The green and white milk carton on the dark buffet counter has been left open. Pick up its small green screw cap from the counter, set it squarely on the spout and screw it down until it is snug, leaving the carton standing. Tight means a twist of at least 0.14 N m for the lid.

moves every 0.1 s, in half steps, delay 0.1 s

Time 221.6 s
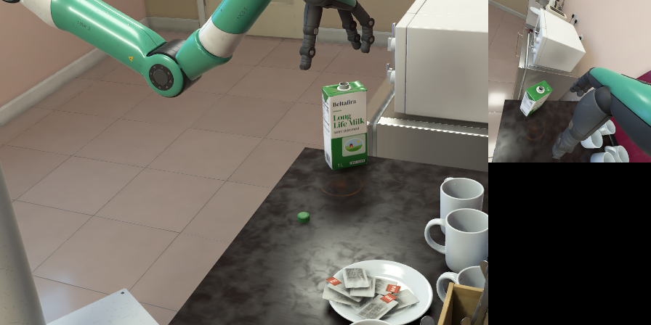C529 R534643609500600500582500557119t521486652i530630654m506630655

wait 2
Ri501500500m501500500
Ri503500500m502500500
Rm503500500
Ri502501500
hold
Ri501500500
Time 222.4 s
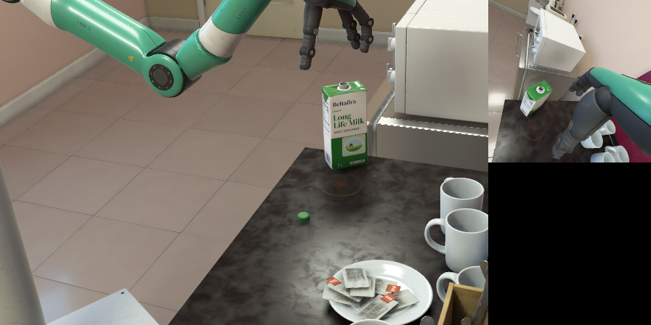C529 R534643609500600500582500557119t521486652i534630654m509630655

hold
Ri500498501
R497508497t500506501i500492501m500494500
R492520490500502500500t500511501i500486501m500488500
R487532481500504500500t500512501i500490500m500488500
R481544475500504500500t500513500m500488500
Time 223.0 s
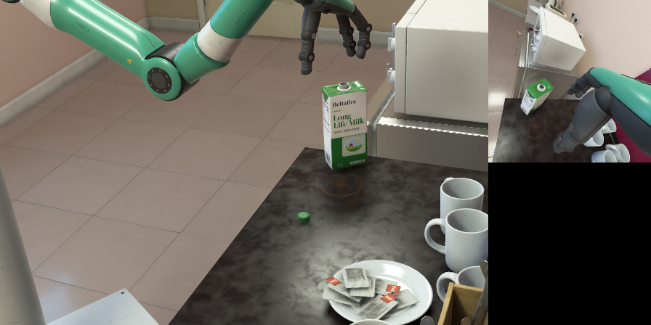C529 R533646608500600500583500556104t522495653i533617656m509621655

R476556468500506500500t500512500i500494499m500488500
R474564462500506500500t500512500i500491499m500488500
R472568463500504500500t500512500i500490500m500488500
R472570463500504500500t500511500i500489500m500488500
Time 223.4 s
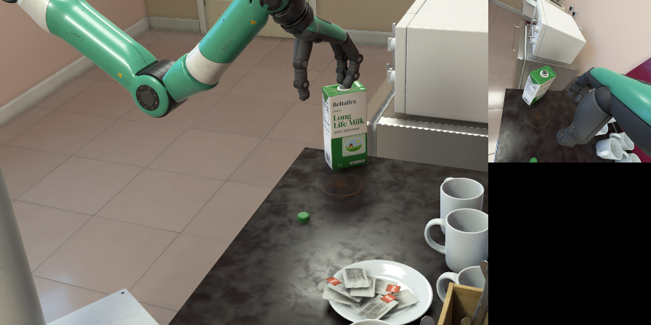C529 R527661599500600500585500552073t522512653i533607655m509604655

R472568463500506500500t500510500i500488500m500488500
R472568461t500509500i500488500m500488500
R472570463500504500500t500508500i500488500m500490500
R475572464498506501500t500508500i500495500m500495500
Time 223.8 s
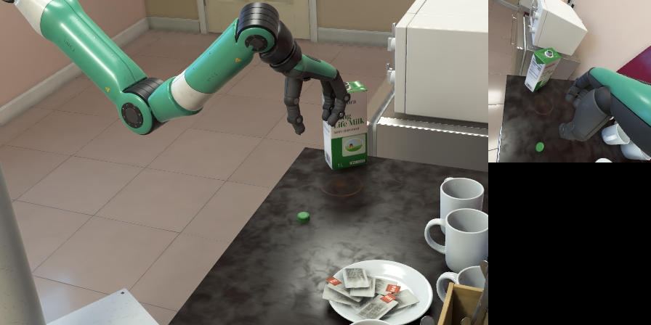C529 R522675592500600501587500550049t521523653i533593655m509590655

R476572468498506501500t500502500i500495500m500497500
R477574472500504500500t500503500i500497500
R481576477500504500500m500498499
R485578480500506500500t501509498i500495499m500495498
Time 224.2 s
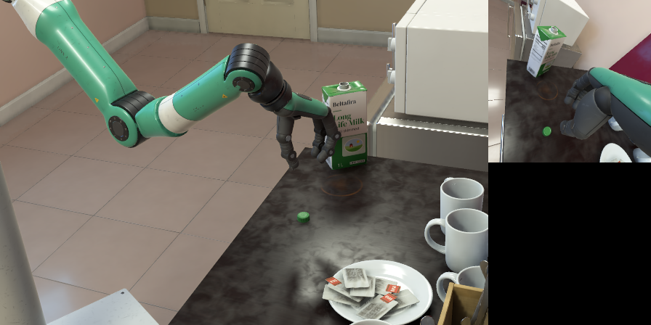C529 R516691585500600500589500546038t521528653i533586655m509586655

R491572486t500502500i500498500m500499500
R495562491498504501500i500501500m500502501
R496548495498506501500
R497532499
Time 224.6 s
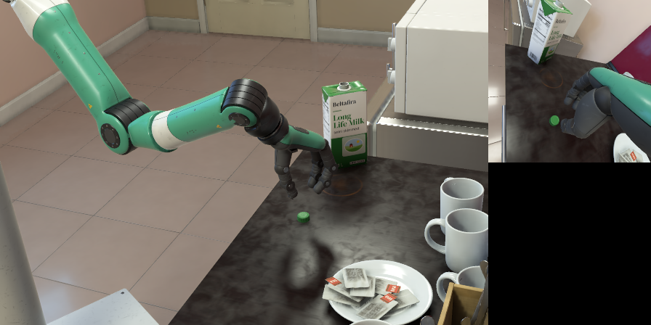C529 R514706582499600500590500543034t522531653i533585655m509585654

R500520500
hold
R500500500
hold
hold
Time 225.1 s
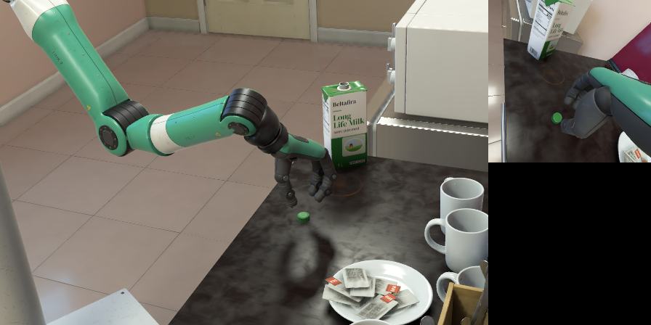C529 R514710582500600500591500542035t522531653i533586655m509586654

R499506503
R496516506
R494528508
R494538508
R496538506
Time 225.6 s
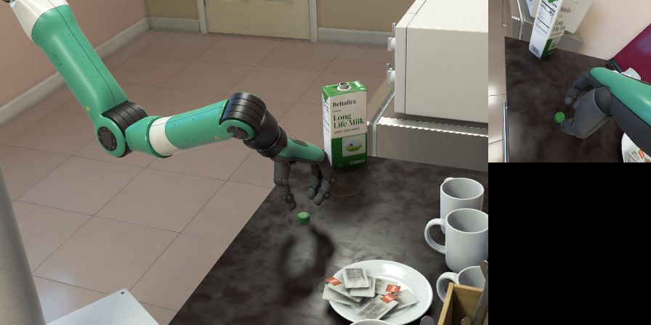C529 R513715583500600500591500542035t522531653i533586655m509586654

R499530503
R498522501
R500514500
R500508500
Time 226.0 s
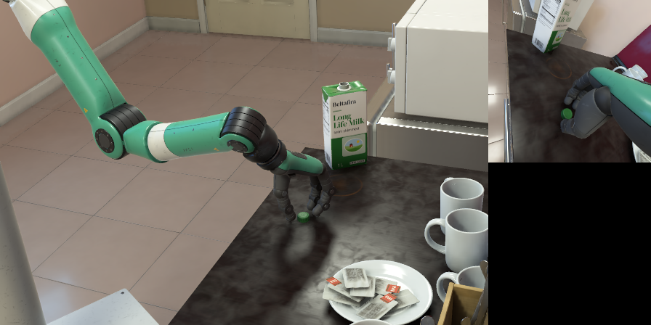C529 R513720584500600500591500542035t522531653i533586655m509586654

hold
hold
R500500500t500504500i500497500m500497500
Rt500506500i500495500m500495500
Rm500495500
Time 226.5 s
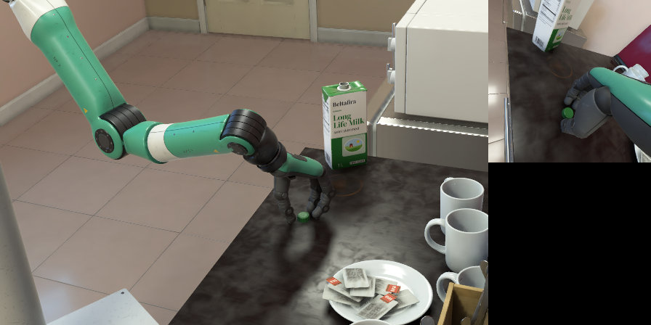C529 R513721584500600500591500542032t522532653i533584655m509584655

Rt500505500i500495500m500495500
Rt500505500i500495500m500495500
Rt500505500i500495500m500495500
Rt500501500i500495500m501500500
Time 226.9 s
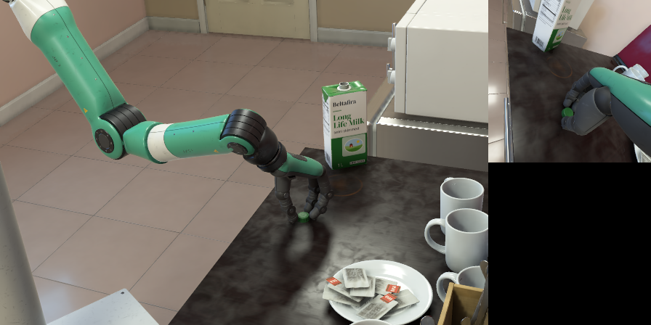C529 R513721584500600500591500542021t522537654i533578655m509578655

Rt500504498i500499499m500499499
Rt500505498m500498499
hold
R500498500
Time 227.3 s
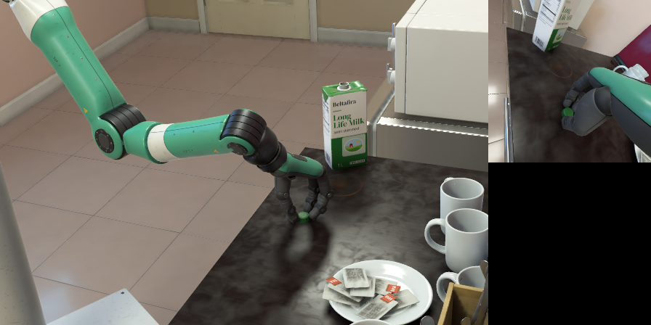C529 R513721584500600500591500542020t522537653i534578654m509578655

R500488500500494500500
R501474502500488500500
R505456507500484500500
R509440514500480500500
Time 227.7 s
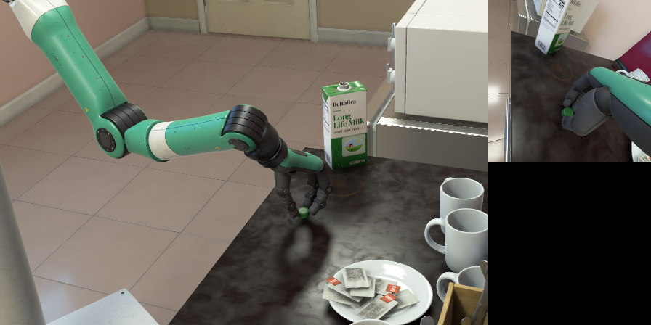C529 R513716585500600500587500549020t522538653i534578654m509578655

R516424528500480500500
R524414545502480499500
R532414555501480502500
R536418560501480502500
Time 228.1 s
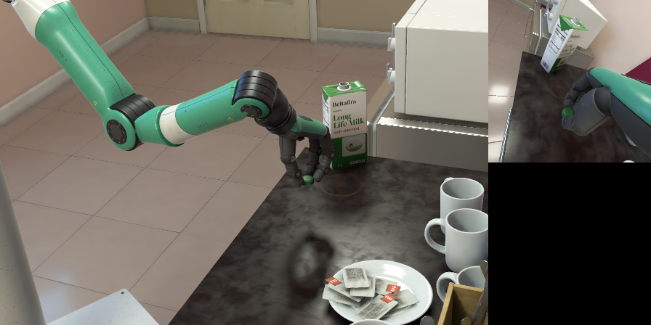C529 R517700592501600500580500561020t522538653i534578654m509578655

R537420563502480499500
R538418565502480499500
R538420565500480500500
R537420563500480500500
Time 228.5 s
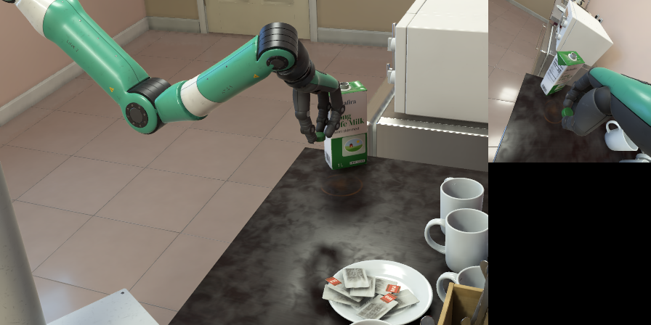C529 R526682606500600500569500572020t522538653i534578654m509578655

R537422563503480501500
R538428567503480501500
R544442578500480500500
R548458583500480500500
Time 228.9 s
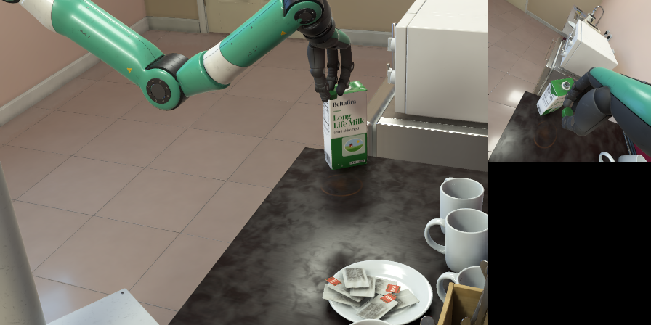C529 R534666621500600500557500582020t522538653i534578654m509578655

R544480576502480499500
R535496564501480497500
R527502548499484498500
R519502529500488500500
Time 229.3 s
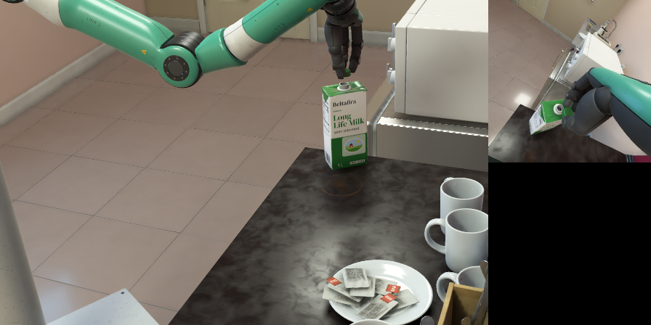C529 R544662638500600500543501590020t522538653i534578654m509578655

R507502514502492499500
hold
R500500500
hold
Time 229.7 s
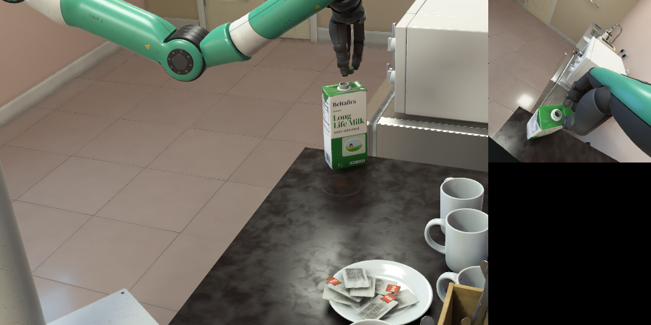C529 R545663640500600500539500592020t522538653i534578654m509578655

R500500500
R494508506500490500500
R488518513500480500500
R489526512500476500500
R493526509500476500500
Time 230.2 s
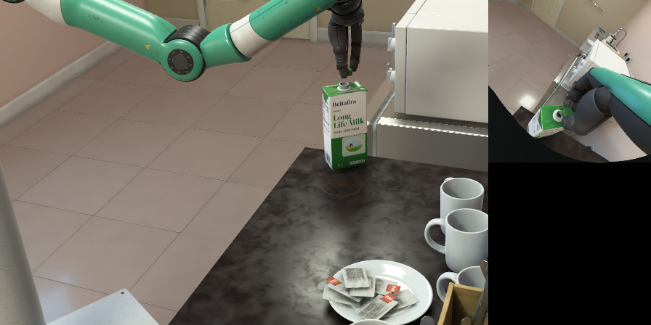C529 R543665641500600500530500595020t522538653i534578654m509578655

R498522505500486500500
R499516503
R500514500
R500512500500500500500
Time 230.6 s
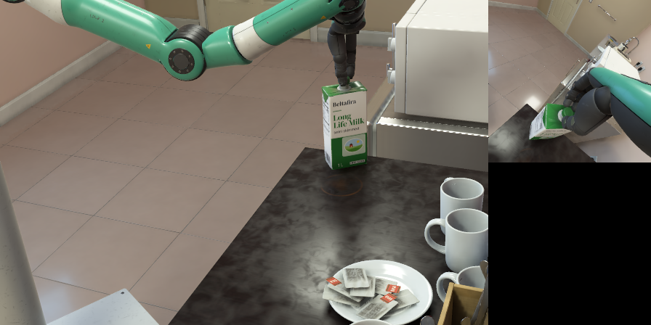C529 R543670642500600500522500598020t522538653i534578654m509578655

R499510498
R499508498
R500504500
hold
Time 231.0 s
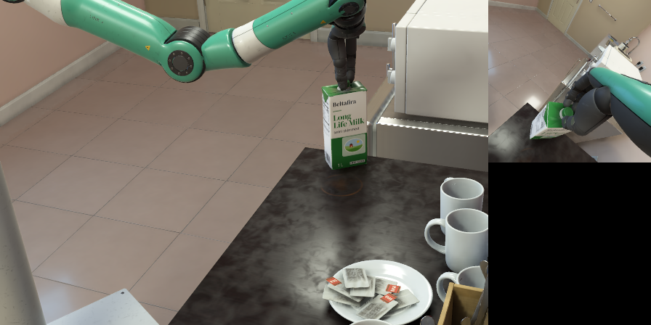C529 R543672642500600500522500598020t522538653i534578654m509578655

hold
R500502500500522500500t501506499i499497500m500496498
R498502501500546500500t502509498i499495499m500494497
R498502501500568500500
R498502501500584500500
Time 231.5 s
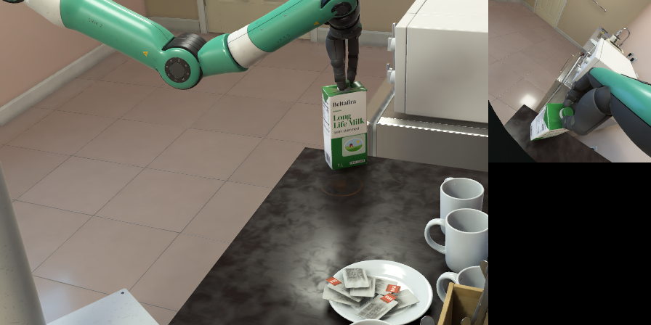C529 R542672642500600500538500593019t522538653i534578654m509577654

R499502503500596500500t501509498
R499502503500602500500
R499502503500602500500
R499502503498602501500
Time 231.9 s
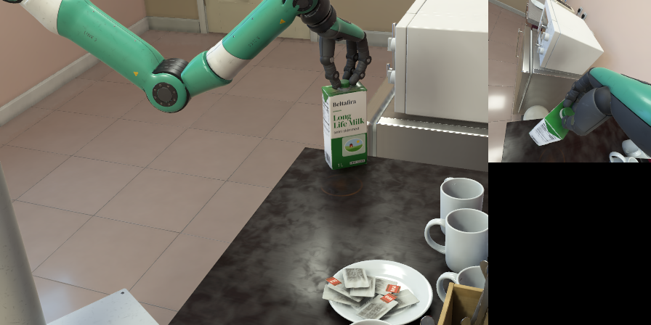C529 R542672642500600501593500538019t522538653i534577654m509577654

R499502503497604499500
R499502504497604499500
R501502504498604501500
R501502504498604501500
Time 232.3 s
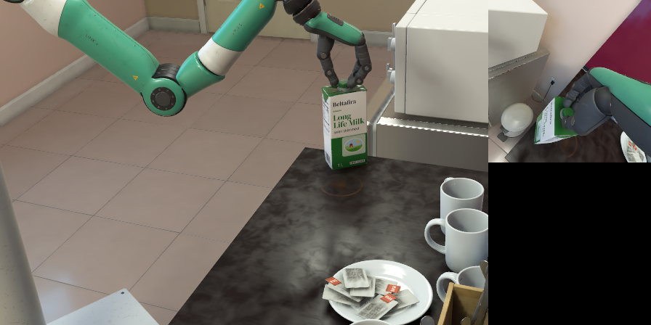C529 R542672643500600501596500471019t522538653i534577654m509577654

R501502502497598499500
R501502504498590501500
R501502504498576501500
R501500502496558501500t502507498i500497499m499497499
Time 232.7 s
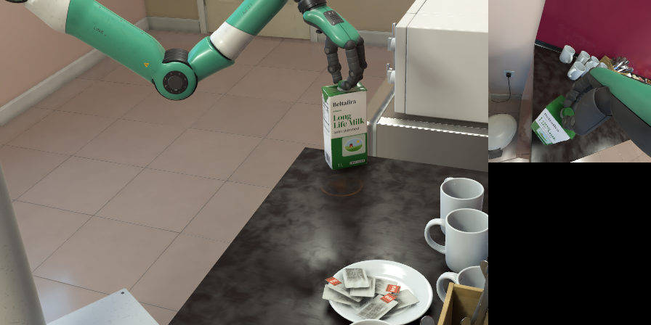C529 R543672643500600501544501410019t521538653i534577654m509577654

R501500502498532501500t501502500i500499500m500499500
R501498502t500499500i500501500m500501500
R500496500t500498500i500501500
R500494500t500498500i500502500m500501500
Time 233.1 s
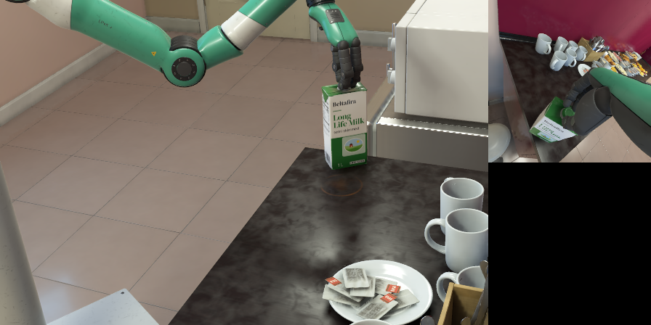C529 R543672643500600500526500403021t521537653i534578654m509579654

R500490500498494501500t500498500i500502500m500502500
R500486500500488500500t500495500i500506500m500506500
R500488500500478500500t500495500
R500490500500466500500i500504500
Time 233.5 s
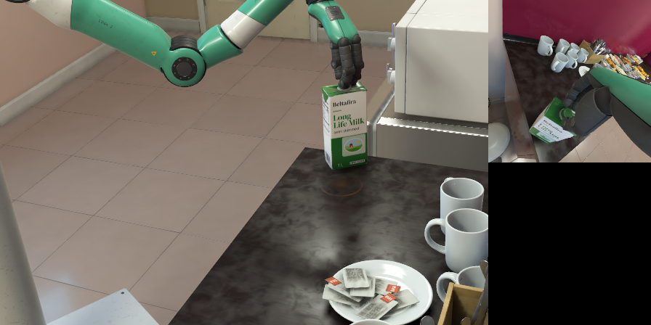C529 R543670643500600500530500405027t521534653i534581654m509582654

R498496501500448500500
R497500499500430500500
R499500498500414500500
R499500498502402499500
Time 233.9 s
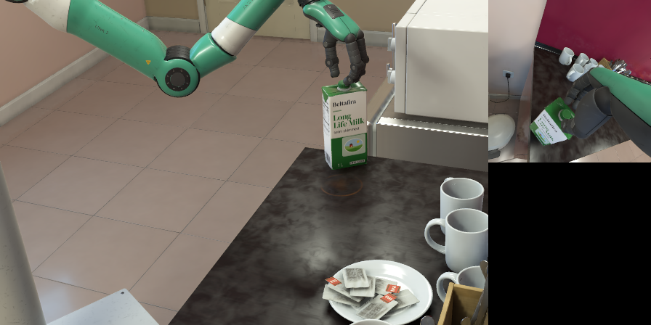C529 R542669643500600500564500423034t521531653i534585654m509585654

R497500497502398499500
R499500496502396499500
R499498498503396501500
R499498498503396501500
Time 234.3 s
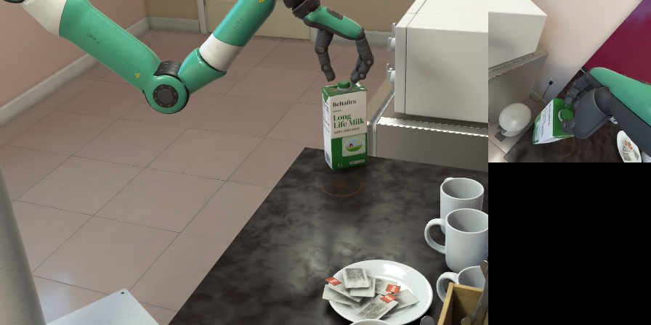C529 R542669643500600499600500500034t521531653i534585654m509585654

R501498497504396501500
R501500496504398501500
R501500496504408501500
R501498497503422501500
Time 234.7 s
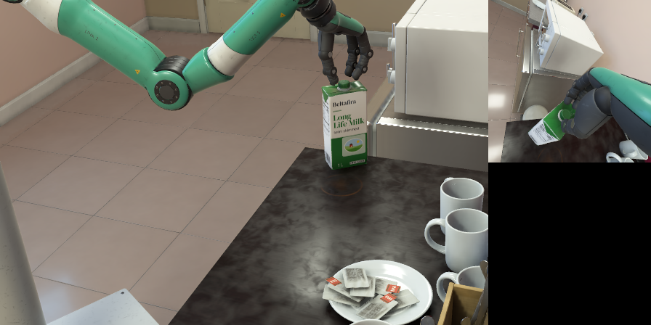C529 R542669642500600499577501563034t521531653i534585654m509585654

R502498499502438499500
R500498500502454499500
R500498500501476502500
R500498500501492502500
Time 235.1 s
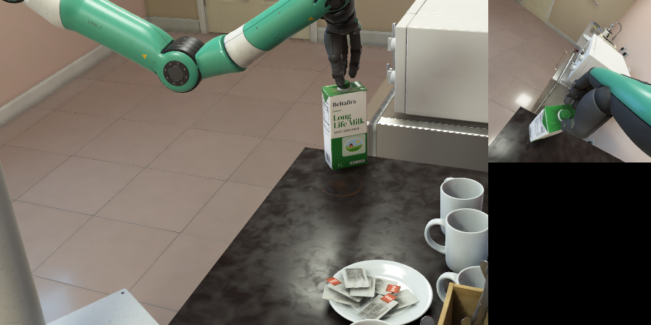C529 R542669642500600500536500593034t521531653i534585654m509585654

hold
hold
R501506502t500502500i500498500m500498500
R503510501t501504500i500499500m500499500
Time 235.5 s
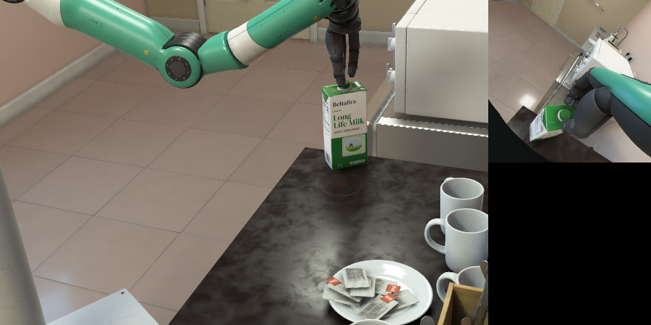C529 R542669642500600500534500594034t521531653i534585654m509585654

R503510501t500503500i500499500m500498500
R500508500t500505500i500496500m500495500
Rt500504500
Rt500504500i500495500m500495500
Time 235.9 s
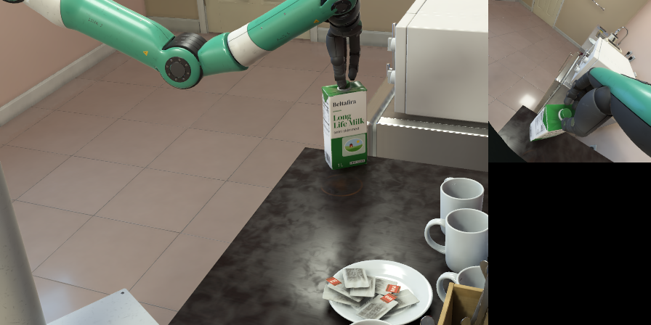C529 R543671642500600500535500594025t521536653i534582654m509581654

Rt500504500i500495500m500495500
Rt500499500i500495500m500495500
Ri500495500m500495500
Rt500503500i499500500m500500499
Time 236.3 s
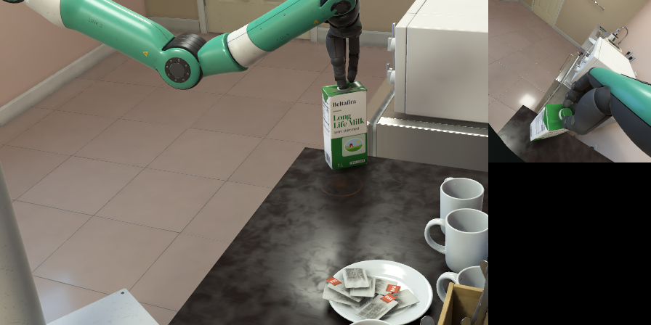C529 R543671642500600500535500594019t521538653i534577655m509576655

Rt501508498i499499499m500500499
Rt501509498
R500502500i500497499m500497499
R501508502t500505499
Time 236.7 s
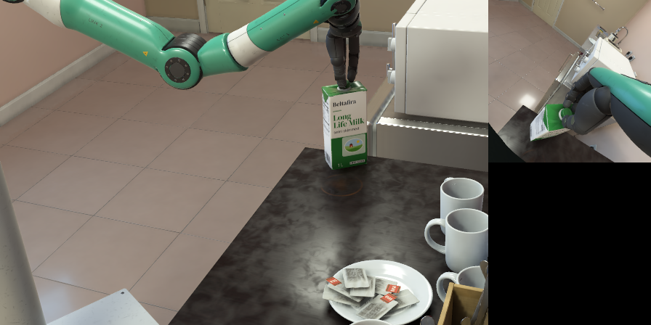C529 R543671642500600500535500594017t522540653i534577654m509576654

R501514502500504500500
R500514500500518500500t500506499
R500514500500536500500m500498500
R500516500500554500500
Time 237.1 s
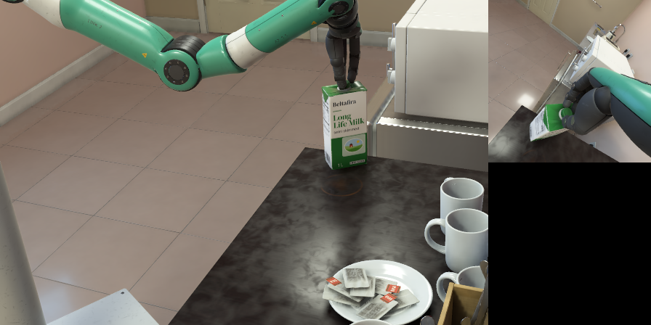C529 R543672642500600500540500592017t521539653i534576654m509575654

R500516500500566500500
R500516500501578502500
R500516500501588502500t501509498i499497499
R500518500500592500500
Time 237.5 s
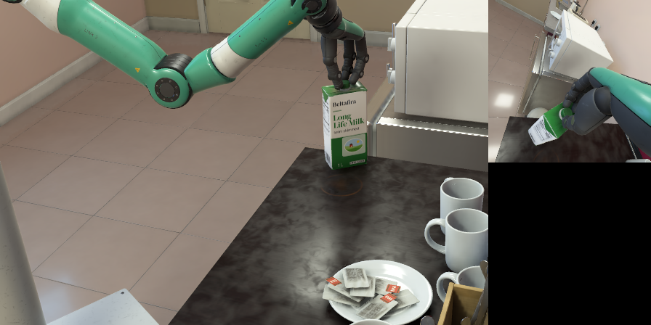C529 R543672642500600500583500555017t521538653i534576654m509575654

R498518501498592501500t501511497i499496499m499497499
R498518501498592501500i499495499m499496498
R500518500498592501500t502512497m500495498
R500518500498592501500t502513497i499495499
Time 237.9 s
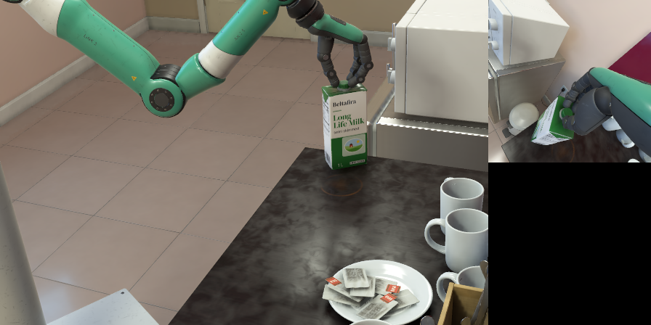C529 R542672642500600501600500497017t520538653i534576654m509575654

R500518500498592501500t502515497
R500520500498590501500
R500520500499586503500t503517495i499494498m499495498
R500520500499578503500
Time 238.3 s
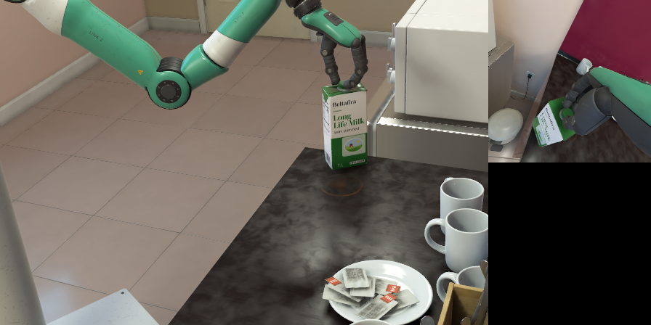C529 R543672642501600501570500428017t518538653i534575654m509575654

R500520500497566503500
R498520501497552503500m500493498
R497518499498538501500
R497516499498522501500
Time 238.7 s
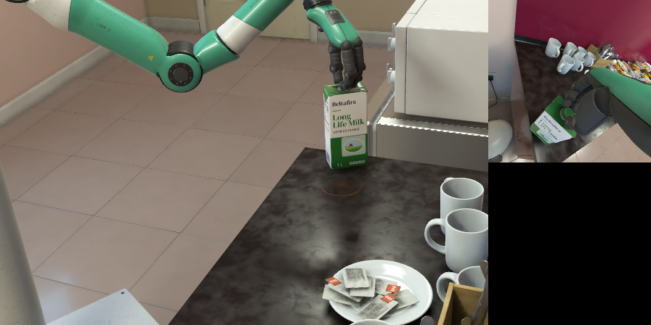C529 R543673643501600500531500405016t516540652i535576654m509576654

Rt508514497i498493498m500492497
hold
hold
R497512499t505507499i499496499m499496499
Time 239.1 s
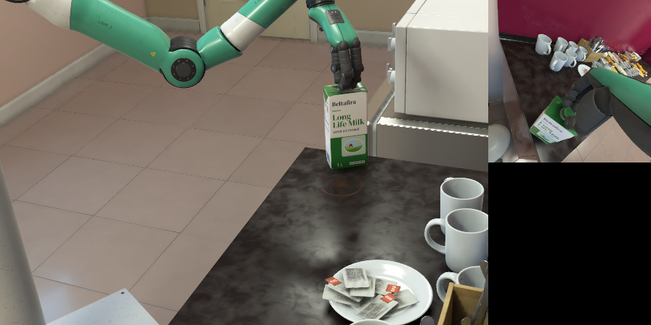C529 R543673643501600500526500403016t516540652i535576654m509576654

R497508499t500501500i500500501m499500500
R499504498t500499500i500501500m500501500
R500498500t500498500i500501500m500502500
R498496501t501498500i500502499m500502500
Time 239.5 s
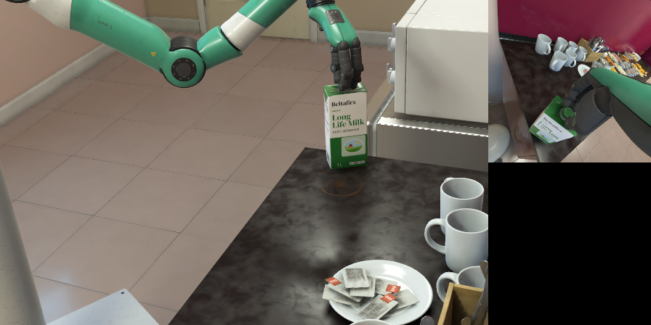C529 R543672643500600500526500403019t515538652i535577655m509578654

R498492501t501498500i500503500m500503500
R499486498500494500500t503492501i500509500m500508500
R499478498500484500500t504487501i499514500m500513500
R500466500500476500500t504488500m500511500
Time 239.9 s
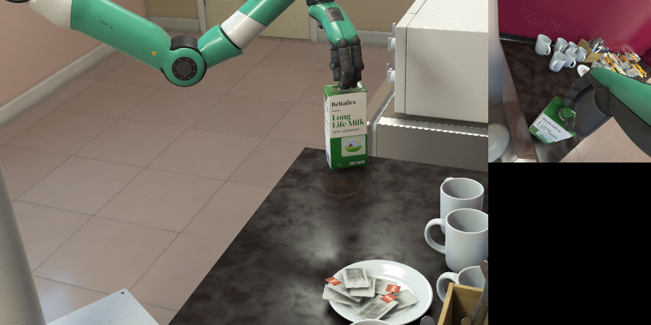C529 R543671643500600500527500404027t516535653i535582655m509582654

R501456502500468500500t503493500i499506500
R500452500500466500500
R500452500500466500500
R500458500500470500500
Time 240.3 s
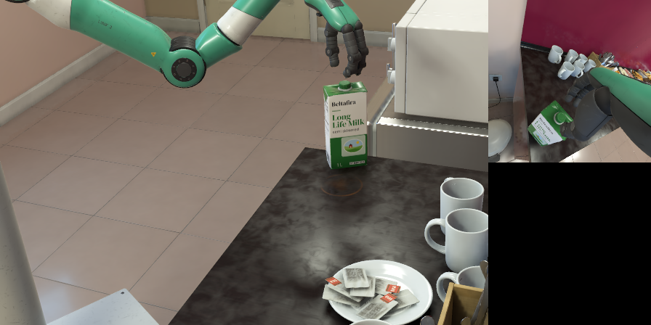C529 R542661643500600499551499414050t521523653i534593655m509593654

R499468498502478499500
R500484500503488501500
hold
R500500500500500500500
